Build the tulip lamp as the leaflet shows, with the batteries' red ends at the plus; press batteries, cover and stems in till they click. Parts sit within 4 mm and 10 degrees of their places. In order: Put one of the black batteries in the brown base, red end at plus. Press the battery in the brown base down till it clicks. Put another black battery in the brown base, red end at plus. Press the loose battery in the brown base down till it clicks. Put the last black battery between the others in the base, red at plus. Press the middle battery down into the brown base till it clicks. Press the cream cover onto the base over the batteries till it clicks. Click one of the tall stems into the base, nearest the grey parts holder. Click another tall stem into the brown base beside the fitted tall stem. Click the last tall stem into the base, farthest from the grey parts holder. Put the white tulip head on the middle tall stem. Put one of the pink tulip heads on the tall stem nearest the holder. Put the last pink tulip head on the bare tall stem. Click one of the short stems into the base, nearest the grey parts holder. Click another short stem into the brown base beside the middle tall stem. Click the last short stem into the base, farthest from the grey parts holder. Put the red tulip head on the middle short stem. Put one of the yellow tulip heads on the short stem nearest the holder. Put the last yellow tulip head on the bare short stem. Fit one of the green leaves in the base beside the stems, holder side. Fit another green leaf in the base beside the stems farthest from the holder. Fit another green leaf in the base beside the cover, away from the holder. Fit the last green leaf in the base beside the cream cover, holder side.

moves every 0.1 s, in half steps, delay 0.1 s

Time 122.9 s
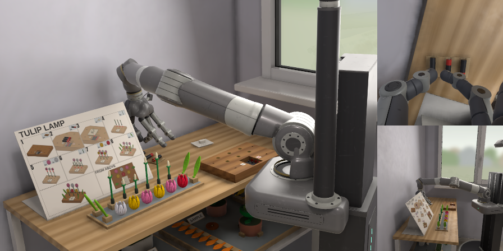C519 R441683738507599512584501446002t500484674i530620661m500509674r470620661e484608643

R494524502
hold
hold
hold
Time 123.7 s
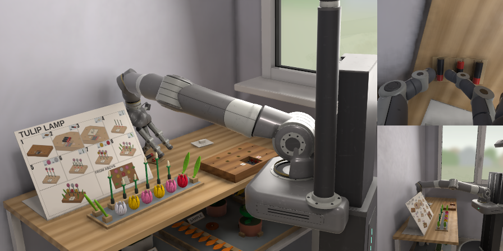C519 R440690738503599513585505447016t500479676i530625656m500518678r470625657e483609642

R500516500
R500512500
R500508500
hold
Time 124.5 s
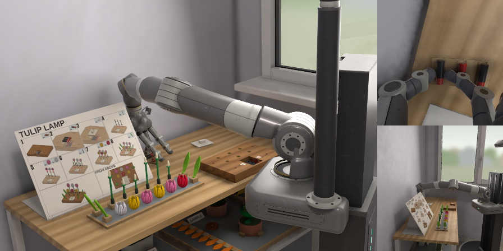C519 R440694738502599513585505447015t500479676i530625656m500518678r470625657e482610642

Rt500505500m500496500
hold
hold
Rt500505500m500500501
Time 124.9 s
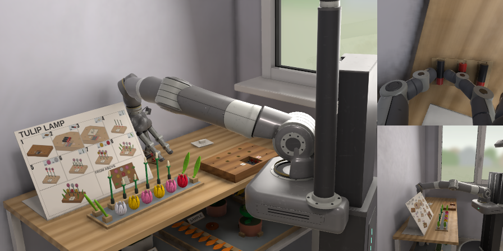C519 R440694738502599513585505447010t500483676i530625656m500516678r470625657e482611642

Rt500503499i500498501m500496499r500498501
Rt500504498i500495504m500493497r500495504
Rt500504498i500493506m500491497r500493506
hold
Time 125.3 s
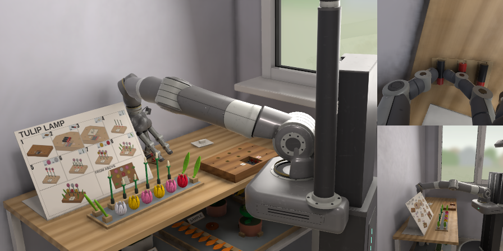C519 R440694738502599513585505447008t500484676i530622659m500515677r470622659e482611642

R501498502i500494505r500494505
R501486502i500494504m500493498r500494504
R506472498499494498500
R521464492498480497500
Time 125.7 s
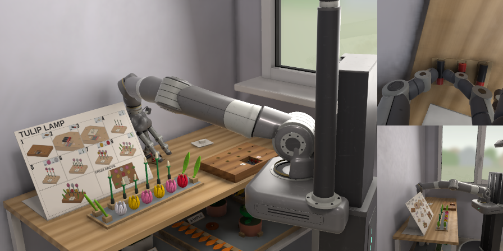C519 R440692738502599513585505448007t500484676i530614665m500515678r470614665e482609641

R535468487498468497500i500499501r500499501
R544478485498464497500e507456475
R544488482498464494500
R544492482498462494500
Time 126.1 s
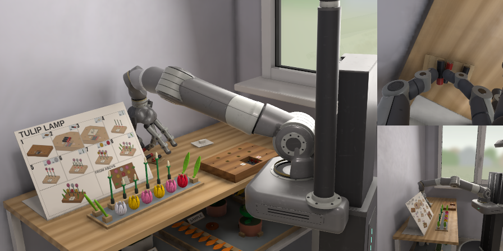C519 R448686735502599512595502469007t500484676i530613666m500515678r470613666e484599636

R545494484498462494500
R548494484500464493500
R546496481500464493500
R546496481500464493500
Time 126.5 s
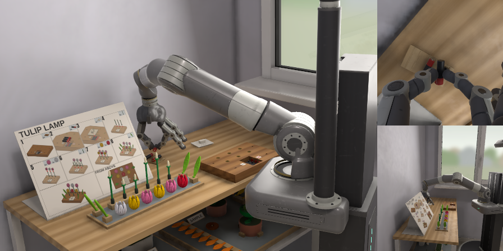C519 R458685732502599512600498498007t500484676i530613666m500515678r470613666e487589632

R547496483500464493500
R547496483501464494500
R547496483501464494500
R547496483501464494500
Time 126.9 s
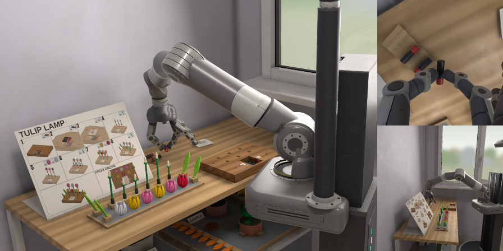C519 R467684728503599514597494523007t500484676i530613666m500515678r470613666e491582629

R547498483501464494500
R546498481502464493500
R546496481504464495500
R547496483502464496500
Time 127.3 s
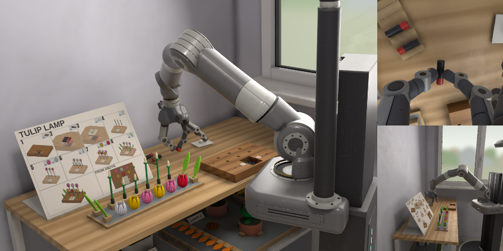C519 R479684724503599516584489553007t500484676i530613666m500515678r470613666e499570626

R550496483502464496500
R547498483504466495500
R546496481504466495500
R546496481504464495500
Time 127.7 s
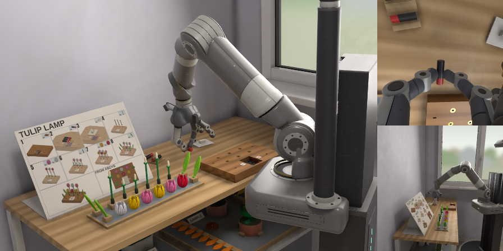C519 R490683720501598520566485574007t500484676i530613666m500515678r470613666e509561625

R549498482505464496500
R549498482505464496500
R547496483503464498500
R547496483503464498500
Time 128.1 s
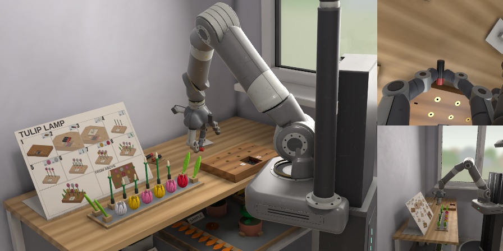C519 R500682716497597523541480589007t500484676i530613666m500515678r470613666e521553625

R550498483503464498500
R549498482503464498500
R547496483504464499500
R547496483504464499500
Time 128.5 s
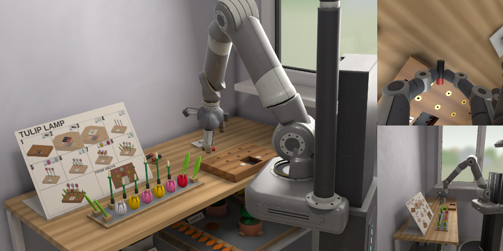C519 R511682712491597524514477596007t500484676i530613666m500515678r470613666e535547625

R549498482504464499500
R549498482506464501500
R548498484506464501500
R548498484506464501500
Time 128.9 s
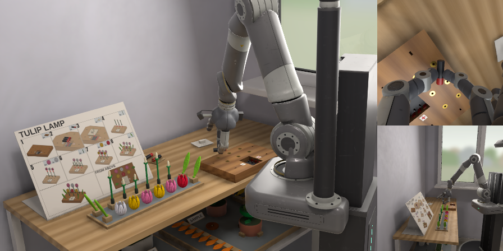C519 R521681708484595525487472595007t500484676i530613666m500515678r470613666e549543625

R547498483504464502500
R550498483504464502500
R550500483504464502500
R548500484504462502500
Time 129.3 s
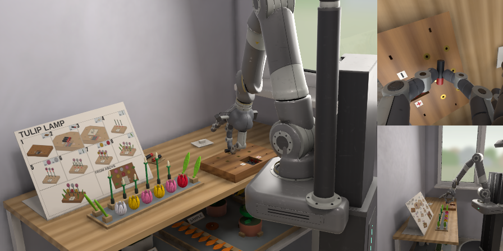C519 R532681705476594524461468587007t500484676i530613666m500515678r470613666e558541624

R548504484504462502500
R545510484504464502500
R538516487503472500500
R518518494500486500500
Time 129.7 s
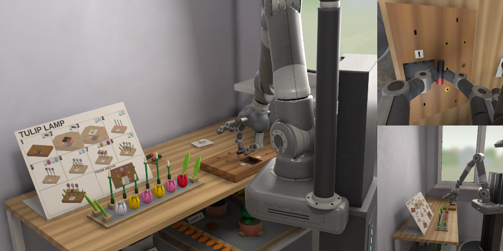C519 R542682701468593519440465572007t500484676i530613666m500515678r470613666e562541627

R504516499
hold
hold
hold
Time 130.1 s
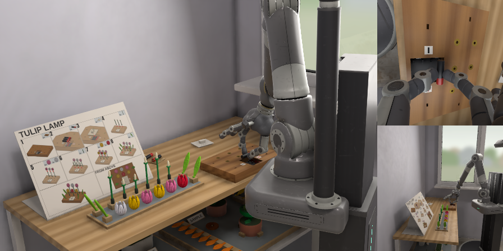C519 R544685701467593518438465570007t500484676i530613666m500515678r470613666e561542629

R499510498507500492500
R498518497515500487500
R498516497510500490500
R500514497
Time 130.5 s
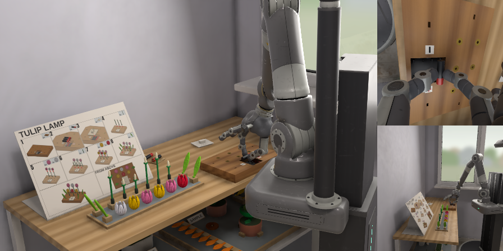C519 R543687701473593523435464567007t500484676i530613666m500515678r470613666e560542628

R502512499
R499506498
hold
R496500498
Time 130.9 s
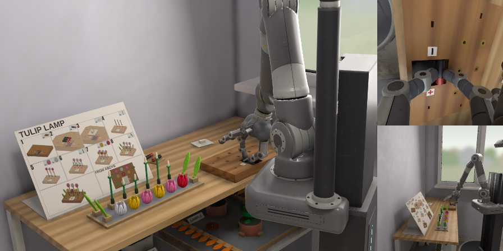C519 R544689700474593524435465567007t500484676i530613666m500515678r470613666e560542630

R499500498495500506500
R501500502489500513500t500503499m500494498
R501502502491500512500t500501500m500498500
Rt500499500m500501500
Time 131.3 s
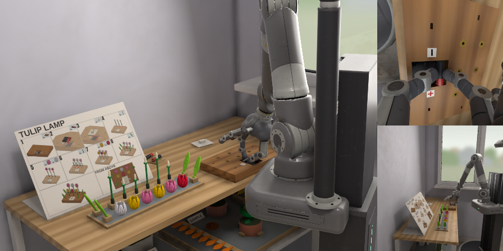C519 R544689700468593519437464569007t500484676i530613666m500514677r470613666e560543633

Rt500498500m500503500
Rt500498500m500503500
Rt500498500
R501498502
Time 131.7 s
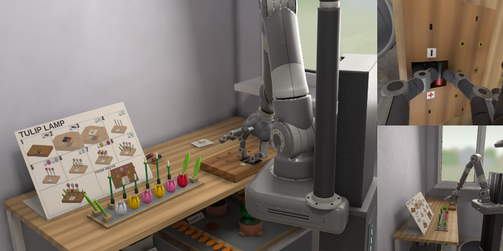C519 R543689700467593519438464569010t500482676i530613666m500515677r470613666e560543633

R501492502m500503501
R500486500498500497500t500504500i500512490m500499501r500512490
R496486501492500489500t500505500m500497501e481498487
R494488505483500480500i500510492m500496500e464502494
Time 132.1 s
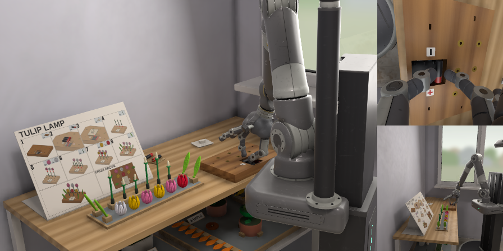C519 R543687700471594516437468570009t500484676i530620660m500516678r470620660e559542631

R493488508479500475500t500505500m500495500
R496488508478502474500t500505500m500495500
R496488505481502474500t500505500m500495500
R496490505483498477500m500495500
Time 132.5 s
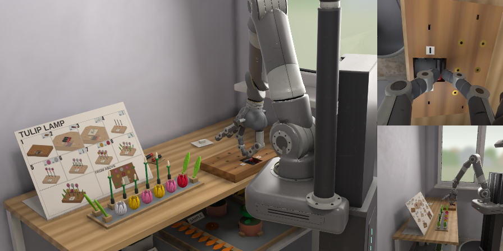C519 R543685701487599503434489574000t500489676i530625657m500511678r470624657e552544631

R498494504489486486500t500503499i500499501m500495498r500500501
R500498503496474495500t500504498i500493506m500493497r500496503
R500500500501466502500r500494505
R500500500501464502500t500504499i500492506r500493506
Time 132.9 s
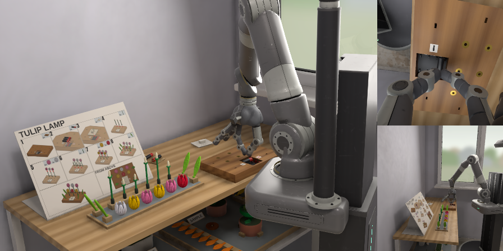C519 R543684702495600496424499564000t500490676i530621660m500509678r470622659e547545634

R500500500503466500500i500494505r500495504
R500500500503468500500i500494504r500494505
R500500500501468502500t500503498i500495504m500495498r500493505
R500500500501468502500i500497502
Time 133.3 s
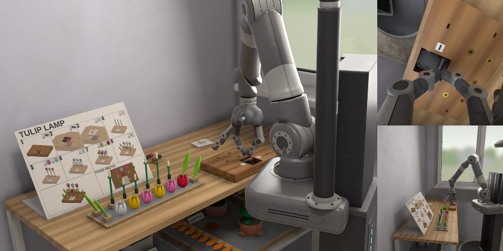C519 R543684702496600497409498542000t500490676i530613666m500509678r470615664e548545634

R500500500501466502500t500502498i500498501m500496498
R499498498501464502500r500498501
R500500500501466502500
R500500500501470502500
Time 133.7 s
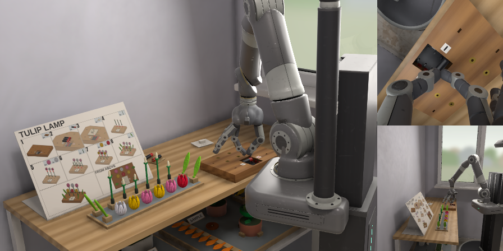C519 R543684702495600496401496513000t500490675i530610668m500509678r470610668e550545634

R500500500501470502500
R500500500503468500500
R500500500503466500500
R500500500501464502500t500502499
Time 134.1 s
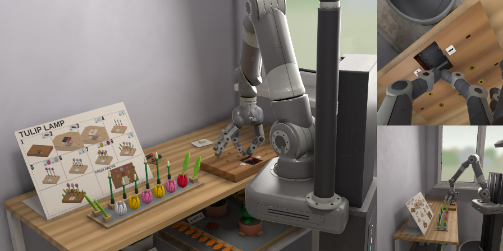C519 R542684702496600497401495488000t500490675i530611668m500509678r470610668e552545634

R500500500501466502500
R500500500501468502500
R500500500501468502500
R500500500501468502500m500497499
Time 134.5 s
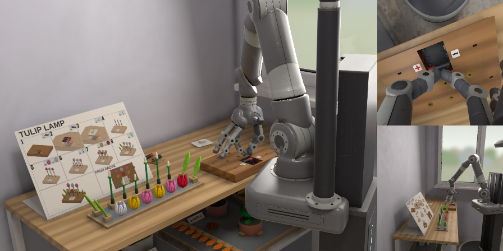C519 R542684702495600496406494465000t500490675i530611668m500509678r470610668e553545635

R500500500503468500500
R500500500503466500500
R500500500501466502500t500502499
R501500502501470502500
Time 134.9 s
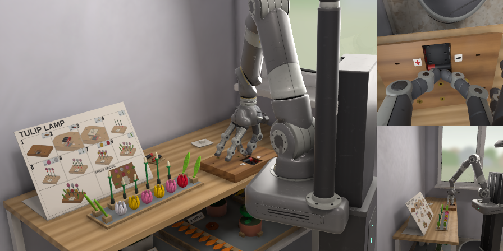C519 R542684702495600497421494439000t500490675i530611668m500509678r470610668e554544635

R500500500500482500500
R500498500500494500500
hold
R500500500
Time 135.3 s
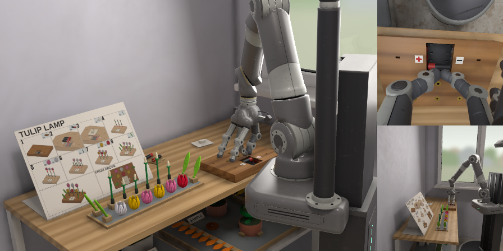C519 R542683702495600496426494433000t500489675i530611668m500509678r470610668e554544635

hold
R499510498
R502518499
R500520500
R500518500
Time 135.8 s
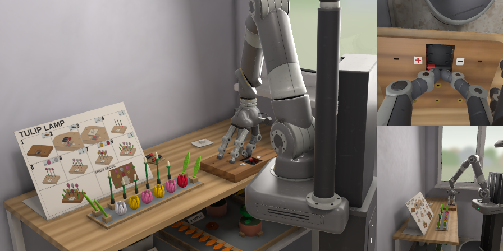C519 R543686702495600496426494433000t500489675i530611668m500509678r470610668e553545637

R500520500
R499524498t500503499i500501500m500494498r500501500
R499528498t500508497i500499501m500488495r500499501
R499532498t500510496i500493504m500482491r500494504
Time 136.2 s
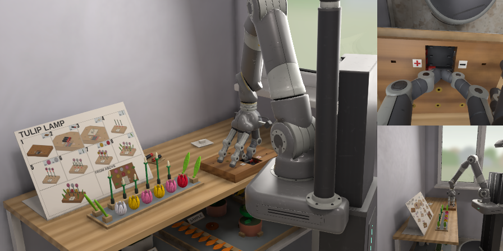C519 R543689702495600497426494433000t500491674i530612667m500510678r470611667e553546639

R498534497m500482492r500492505
Ri500492505r500492505
Ri500492505r500492504
Ri500492504r500494503
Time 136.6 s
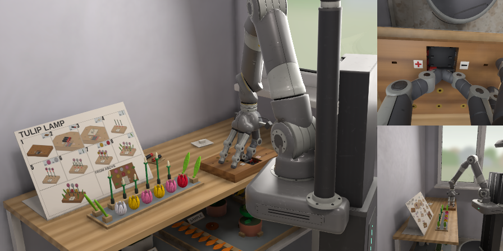C519 R543689702495600498426495433000t500493673i530603672m500510677r470603672e553546639

hold
Rt500509498m500481493r500495502
R496530495i500498501
R496518495
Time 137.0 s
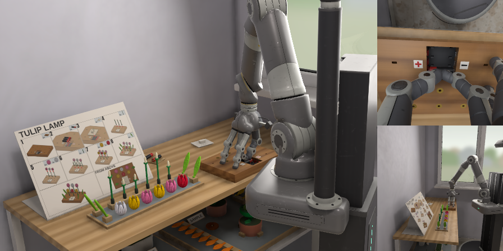C519 R543689702495600498426495433000t500493673i530596676m500510677r470598675e553546639

R496502495
R496484495
R496464498t500510496
R484442505500508500500t500506497i500506497m500487494r500506497
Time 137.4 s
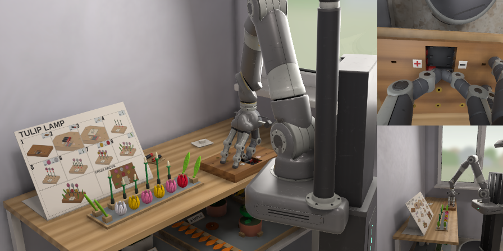C519 R542687702495600497426494433000t500492675i530595676m500509678r470595676e554545636

R464434512499516498500t500496500i500517491m500499498r500519489
R440456517496524498500t500489501i500521487m500508500r500522487
R422486525496534498500t500488501i500519488m500509500r500521486
R414504528495538496500i500514489r500515489e447520529
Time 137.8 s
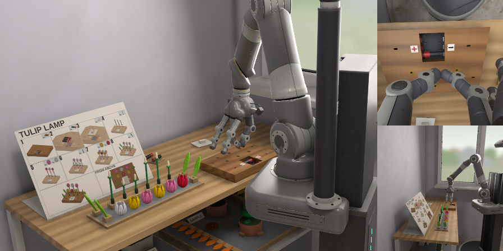C519 R532675705496600496417494445003t500486675i530612667m500513677r470613666e551544634

R413506527496536498500i500510492e443522530
R415504526496536498500t500498500
R416504527496538498500
R415506526497536500500
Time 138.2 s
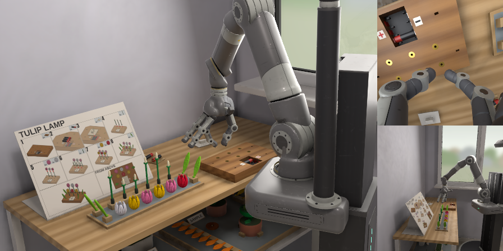C519 R513676711497600493404495472016t500479676i530624657m500518678r470625657e539550640

R415506526497536500500
R415504526497536500500
R416504527498536497500
R415504526498536497500
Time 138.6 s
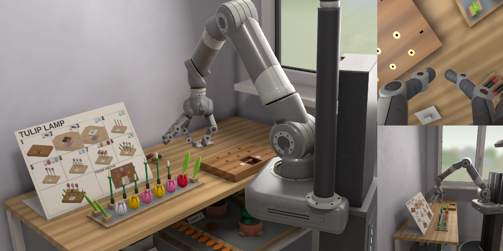C519 R494677716497600492400497500016t500479676i530625657m500519678r470625657e527558645

R415506526497536500500
R416506527497536500500
R416504527497536500500
R415504526497538500500
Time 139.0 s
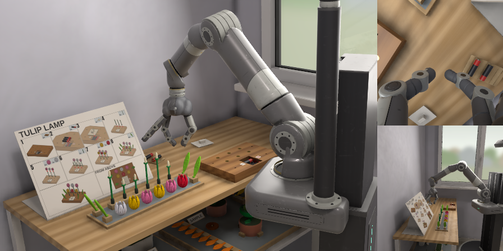C519 R477678721497599490403499525016t500479676i530625657m500519678r470625657e518565649

R417508526497536500500
R437524522499528498500e457556516
R456540515500520500500e465548513
R476538505
